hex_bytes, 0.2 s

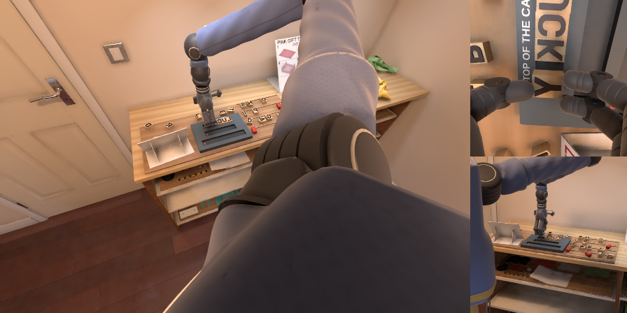R -143 649 752, -1 100 1, 37 1 -93, 28, tips 0 -27 159, 15 24 160, -15 24 160. Base. Head -59 51. Camera 708, 0 78 63, 100 0 0

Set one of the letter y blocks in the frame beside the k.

8047FC84C800800800E958008008008008008008008008008008007FE800800
